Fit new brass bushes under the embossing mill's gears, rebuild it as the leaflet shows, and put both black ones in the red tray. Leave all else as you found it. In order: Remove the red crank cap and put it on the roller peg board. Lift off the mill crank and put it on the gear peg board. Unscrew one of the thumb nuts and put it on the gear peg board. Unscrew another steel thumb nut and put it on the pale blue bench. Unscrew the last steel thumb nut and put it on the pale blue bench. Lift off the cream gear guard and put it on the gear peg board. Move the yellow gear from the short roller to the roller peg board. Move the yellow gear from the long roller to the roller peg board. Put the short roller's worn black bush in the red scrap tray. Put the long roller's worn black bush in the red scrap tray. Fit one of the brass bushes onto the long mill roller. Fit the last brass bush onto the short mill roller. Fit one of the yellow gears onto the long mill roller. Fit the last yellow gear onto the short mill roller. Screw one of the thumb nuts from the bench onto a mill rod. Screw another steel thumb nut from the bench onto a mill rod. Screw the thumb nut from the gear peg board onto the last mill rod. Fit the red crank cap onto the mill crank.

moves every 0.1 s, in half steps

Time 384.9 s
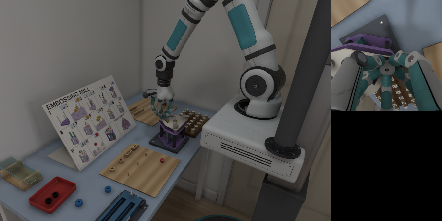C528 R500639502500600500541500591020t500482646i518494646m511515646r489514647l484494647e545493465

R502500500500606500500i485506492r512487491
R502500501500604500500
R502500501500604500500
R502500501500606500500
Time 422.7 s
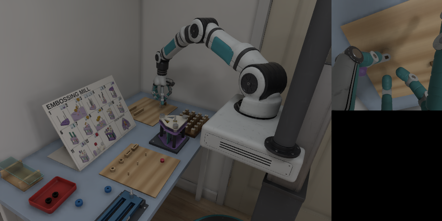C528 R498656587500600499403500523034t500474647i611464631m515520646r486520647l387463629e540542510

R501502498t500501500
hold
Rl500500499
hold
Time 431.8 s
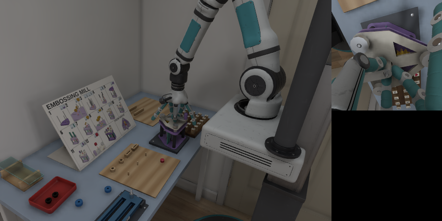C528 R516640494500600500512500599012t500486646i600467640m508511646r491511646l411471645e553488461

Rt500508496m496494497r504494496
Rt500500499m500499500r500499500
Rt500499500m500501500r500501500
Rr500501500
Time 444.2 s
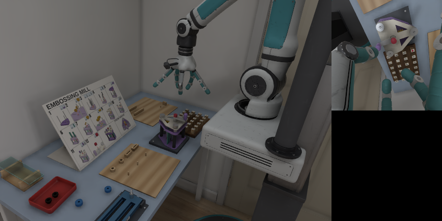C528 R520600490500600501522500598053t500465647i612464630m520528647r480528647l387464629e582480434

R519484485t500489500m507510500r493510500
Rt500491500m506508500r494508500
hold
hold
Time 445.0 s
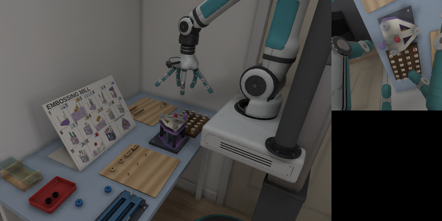C528 R522598488500600500522500598080t500452647i612464630m528539647r472539647l387464629e585480431

hold
hold
hold
hold
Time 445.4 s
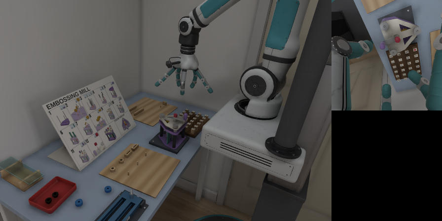C528 R522598488500600500522500598080t500452647i612464630m528539647r472539647l387464629e585480431

done
